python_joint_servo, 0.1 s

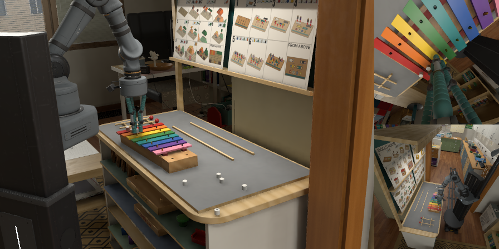R joints -46 76 31 128 -6 25 -1, 423 -32 91, -1 0 -100, -57 -82 0, 13. Torso joints 766. Base. Camera -839 -883 586, 85 43 -31, 44 -90 -4
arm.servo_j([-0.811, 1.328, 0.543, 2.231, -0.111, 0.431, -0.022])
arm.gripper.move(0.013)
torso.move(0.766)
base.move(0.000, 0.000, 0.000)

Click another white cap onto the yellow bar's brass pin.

arm.servo_j([-0.814, 1.332, 0.560, 2.230, -0.106, 0.412, -0.017])
arm.gripper.move(0.008)
